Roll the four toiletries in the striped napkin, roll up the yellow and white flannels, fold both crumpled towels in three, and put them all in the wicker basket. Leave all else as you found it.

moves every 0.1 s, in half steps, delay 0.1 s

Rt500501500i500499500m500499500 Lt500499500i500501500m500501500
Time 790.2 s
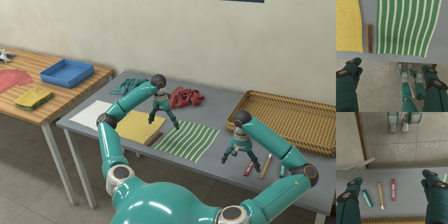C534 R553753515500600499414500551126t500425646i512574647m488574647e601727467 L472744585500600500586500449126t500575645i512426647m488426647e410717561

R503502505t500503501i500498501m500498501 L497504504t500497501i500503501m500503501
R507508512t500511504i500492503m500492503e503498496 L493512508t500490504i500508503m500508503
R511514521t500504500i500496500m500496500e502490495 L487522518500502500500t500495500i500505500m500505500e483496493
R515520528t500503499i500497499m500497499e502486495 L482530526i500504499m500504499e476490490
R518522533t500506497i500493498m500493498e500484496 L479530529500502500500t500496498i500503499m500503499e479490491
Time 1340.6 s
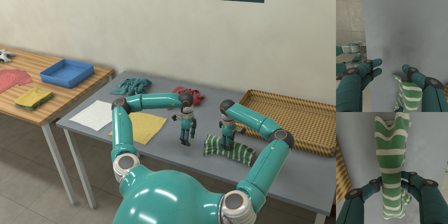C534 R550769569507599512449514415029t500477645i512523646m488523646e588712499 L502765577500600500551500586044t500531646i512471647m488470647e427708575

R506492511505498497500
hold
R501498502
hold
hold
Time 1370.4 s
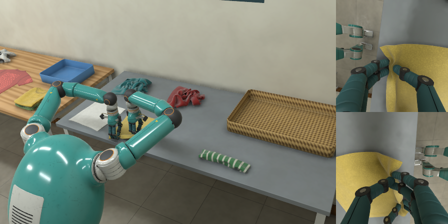C534 R433774611500600500449500414000t500497642i512508646m488500643e484714555 L403783620498600496538505592008t500511642i512485646m488486646e333715644

R501500502 Li500496500m500496500
Lt500510503m500496500
L499504503t500511504
Lt500505503i500501500m500501500
L501506502t500498501i500505499m500506499
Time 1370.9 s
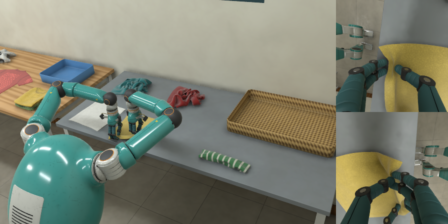C534 R433774611500600500449500414000t500497642i512508646m488500643e484714555 L402783620498600496538505592017t500515643i512481646m488481646e332715644

Lt500491497i500510497m500510497
Lt500489495i500511496m500512496
Lt500487495i500512496m500512496
Lt500492497i500508498m500507498
Lt500494498i500506498
L500506500t500496499i500504499m500504499
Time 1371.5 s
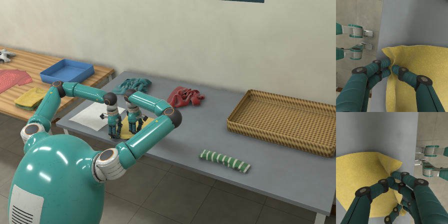C534 R433774611500600500449500414000t500497642i512508646m488500643e484714555 L403783620498600496538505592001t500508642i512489645m488491645e333715644

Lt500493498i500507498m500506498
hold
Lt500486493i500513495m500511495
Lt500483492i500515494m500514494
L499506498t500483491
Li500515494m500515494
Lt500483491
Li500515493
Lm500515493
L498504501i500515493
hold
L500506500t500482490
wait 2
R500500500498498501500 L500500500
R501500502498496501500 L501494502498502501500
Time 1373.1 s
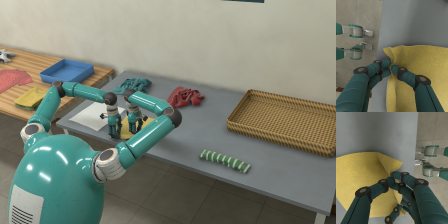C534 R433774611500600500450500414000t500497642i512508646m488500643e484714555 L403783620498600495538505592000t500507642i512491645m488491645e333715644

R501500502496494502500 L502486504
R501500502495494503500 L502478504498504501500i500515493
R501500502495494503500 L502474504498504501500
R501500502495494503500 L503476505497504499500m500516493
R502498504493492504500 L502476508496504500500
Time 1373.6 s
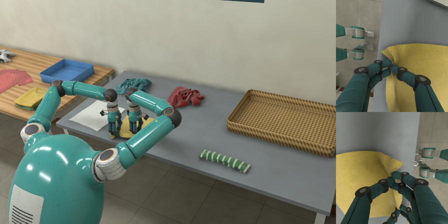C534 R433774611498600495455495411000t500497642i512508646m488500643e483715556 L403778621497600493541507591000t500506642i512491645m488491645e332714644

R503498505493492504500 L504478512496504502500
R503498510489496506500 L509482516491502505500
R505498513483498507500 L510486518486502508500
R507498517481500508500 L510490522481500508500
R509498516483500507500 L511494524481500508500
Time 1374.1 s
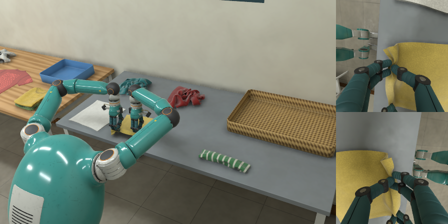C534 R434773614492598483459481411000t500497642i512508646m488500643e480717560 L405773625492598483542519589000t500506642i512492645m488491645e335714644

R510502518483500507500e479508525 L512502526482500510500
R509506520481500508500e475510529 L511506524482500510500
R510510522481500510500e473514530 L511510524481500508500
R510514522482500510500 L510514522481500508500
R510520519481500508500 L509520520482500510500
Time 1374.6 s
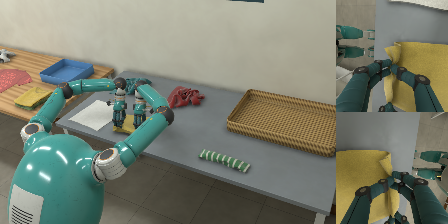C534 R437775619484593467461463416000t500497642i512508646m488500643e474721568 L408775631484593466540537584000t500506642i512492645m488491645e342720643

R508520519483500507500 L510518518484500509500
R506522515487500505500 L508522514488500507500
R506522511491500505500 L506522511491500505500
R504518507493500504500 L504518507493500504500
R503514505495500503500 L500514504495500503500
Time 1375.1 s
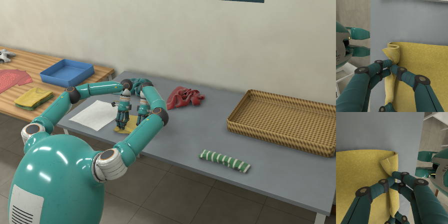C534 R438780622479587456463451421000t500497642i512508646m488500643e467727574 L409780635479587456537549579000t500506642i512493644m488491645e349726641

L501510502
R500504500
Li500513494
hold
hold
hold
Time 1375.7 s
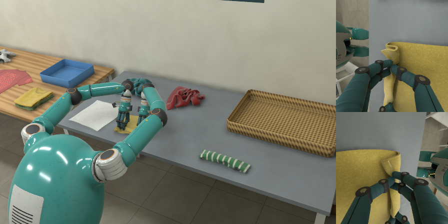C534 R438781622479587455463450422000t500497642i512508646m488500643e467728575 L410781635478587455537550578000t500505642i512494644m488491645e350726641

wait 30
R500498500504500498500t500515491 L501500502505500497500t500484491
R500498500509500495500t500508496i500489495m500497499 L501498502511500494500t500485492i500511495m500515493
R501496502516500491500t500496501i500498499m500506502 L501496502516500491500t500490495i500507497m500511495
R501494502522500490500t500489504i500505501m500512504 L501496502519500490500t500501500i500498500m500501499
R501494502524500489500t500486504i500507501m500513504 L499496503523498488500t500509503i500493502m500495501
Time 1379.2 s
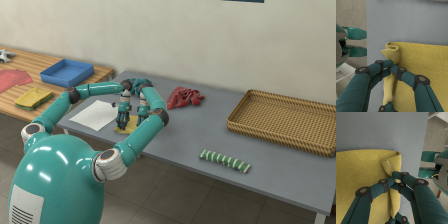C534 R439781623483591462461459418000t500496642i512508646m488503644e471725571 L410780635482591463539541582000t500506642i512493644m488491646e346723642

R500496500524500489500t500487504i500507501m500509503e527476474 L501496502524500489500t500512503i500491502m500493501
R500498500524500489500t500492501i500506500m500507501 L501494502524500489500t500513503i500490502m500492501
R502498499524500489500t500497500m500505500 L500496500524500489500t500507501i500494501
R500496500522502490500t500498500i500504500m500507500 L500496500523500488500t500504500i500496500
R501498502521502489500t500498500m500507500 L501498502521500489500t500502500i500497500m500497500
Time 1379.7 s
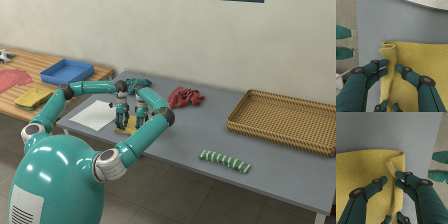C534 R439780623493598484459482411017t500482646i512516647m488515647e477720564 L410779636493598484542518589019t500519646i512483647m488483647e339718644

R503500505519500490500i500503500m500507500 L503500505520500491500m500498500e486478499
R505502509517500493500t500498500m500506500 L505500509517500493500
R506502511512500496500 L506500511511500494500t500501500
R507504512507500496500 L505502513507500496500
R506504515m500501500 L506504515
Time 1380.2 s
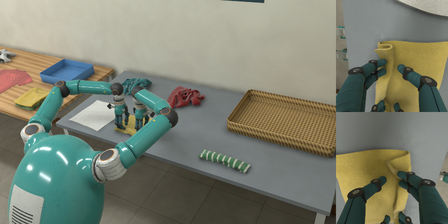C534 R440780626500600499457499410025t500479646i512520647m488523646e480719562 L411779638500600498543501590023t500521645i512480647m488480647e337715644

R506502515m500498500 L506502515
R508502514m500497500 L506502515
R507502512m500497500 L506502515
R505502513 L507502512
R506500515 L507502512
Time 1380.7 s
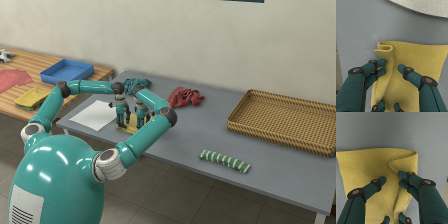C534 R442781629500600499457500410024t500479646i512520647m488521646e478720564 L413780642500600499543500590024t500521645i512480647m488480647e338716643

R508500514 L508502514
R508502514 L506502515
R506502511 L506502511
R502502508 L504502507
R503500505 L503500505
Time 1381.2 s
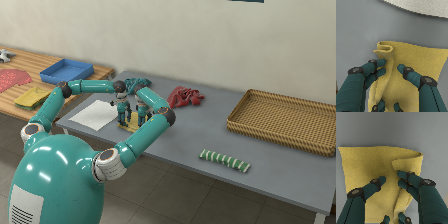C534 R444781633500600499457499409024t500479646i512520647m488520646e477720565 L415780646500600499543500590024t500521645i512480647m488480647e340717643

hold
R500500500
hold
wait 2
R500494500t500499499i500501500 L500496500i500499500m500499500
R500488500t500498499i500502500m500501500e501488497 L499488498t500502500i500498500m500498500
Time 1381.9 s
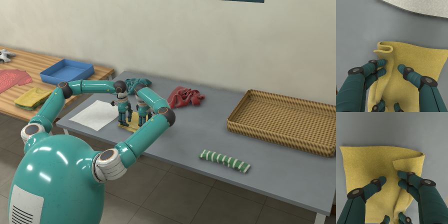C534 R444781633500600499457500409024t500479646i512520647m488520646e476720565 L415780646500600500543500590024t500521645i512480647m488480647e340717643

R499480498503500501500e500482496 L498480496
R498474496t500496500i500504500m500504500 L498476496t500504500i500496500m500496500
R499472494t500496500i500504500m500504500 L497474495501498502500t500504500i500496500m500496500
R497468495t500496500i500504500m500505500 L497468495t500504500i500496500m500496500
R495466491t500493500i500507500m500507500 L495464491t500507500i500493500m500493500
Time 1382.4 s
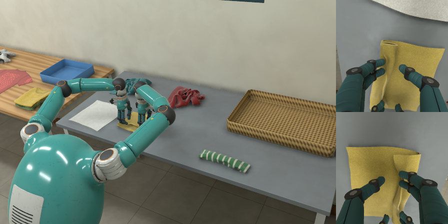C534 R443775632500600501457501409032t500475645i512524647m488524646e477716564 L414774645500600500542500591032t500525645i512476647m488476647e339713642

R496464488t500496500i500504500m500504500 L494464489t500504500i500496500m500496500
R497468490t500493500i500507500m500507500 L494468489t500507500i500493500m500493500
R496476493 L498476492
hold
L500496500
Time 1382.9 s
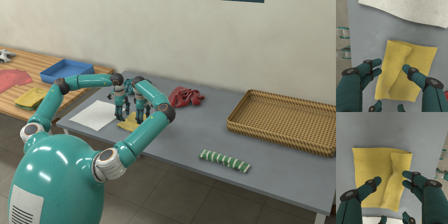C534 R442767630500600501457501410048t500467645i512532647m488532647e477713563 L413766643500600500542500591048t500533645i512468647m488468647e338710642

R500500500 L500500500
hold
hold
R507504510t500501500 L506504511500502500500
R515510519500502500500i500499500 L515510524500504500500t500499500i500501500m500501500
R522516529500504500500t500504500i500496500m500497500 L523516538500504500500t500496499i500503499m500503499
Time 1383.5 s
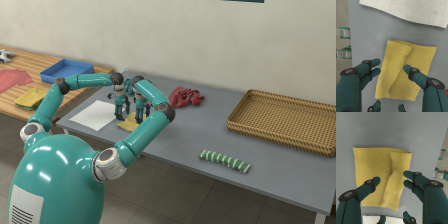C534 R443767631500600501457501410050t500466645i512533647m488533646e476714564 L414766644500600500543500590050t500534645i512467647m488467647e340710641

R527520538500506500500t500502500i500498500m500498500 L527520547502506499500t500498500i500502500m500502500
R530522543500506500500t500505499i500496499m500495499 L529520550502506499500t500495499i500504499m500504499
R530522543500506500500t500501500i500499500m500498500e477510524 L531520549500506500500t500499500i500502500m500501500
R529520541500506500500t500503500i500497500m500498500 L531522549500506500500t500496500i500503500m500503500
R529520541500506500500t500499500i500500501m500501500 L529522550502506499500t500501501i500499501m500499501
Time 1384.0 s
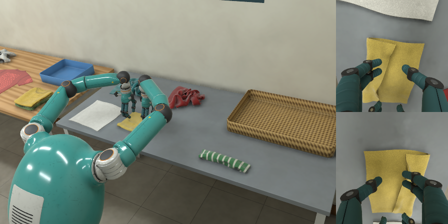C534 R451773642500600500453500412042t500470645i512529646m488529646e471717570 L422772657500600500548501588042t500530645i512471646m488470646e351716639

R525522534m500499500 L525520541502506499500t500497500i500502500m500502500
R518522524502504499500t500499500 L518522529t500501500i500500501m500500501
R511520517i500500499 L511520517m500501500
R507520508 L506520511
R502520504 L503520505
